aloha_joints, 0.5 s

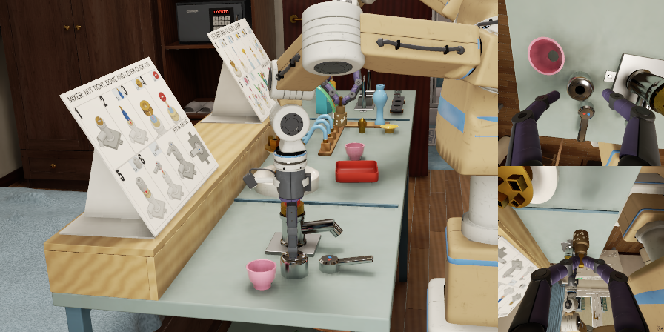R joints 128 52 -118 123 -43 29 -7, 339 -164 242, 0 58 -82, -100 0 0, 1, tips 0 -9 145, 0 9 146. L joints 107 32 -124 106 -62 6 -98, 381 264 62, 0 0 -100, 18 -98 0, 67, tips 0 42 146, 0 -42 146. Torso joints 538. Base. Camera 150 1428 589, 24 -92 -30, -97 -24 -5
[1.861, 0.560, -2.160, 1.848, -1.090, 0.101, -1.711, 0.53, 0.000, 0.042, 0.146, 0.000, -0.042, 0.146, 2.233, 0.914, -2.057, 2.151, -0.748, 0.501, -0.121, 0.01, 0.000, -0.009, 0.145, 0.000, 0.009, 0.146, 0.538, 0.000, 0.000, 0.000]

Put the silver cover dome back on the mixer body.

[1.771, 0.545, -2.183, 1.795, -1.038, 0.038, -1.743, 0.40, 0.000, 0.033, 0.146, 0.000, -0.033, 0.146, 2.233, 0.915, -2.057, 2.151, -0.748, 0.501, -0.121, 0.00, 0.000, 0.021, 0.126, 0.000, -0.036, 0.107, 0.538, 0.000, 0.000, 0.000]
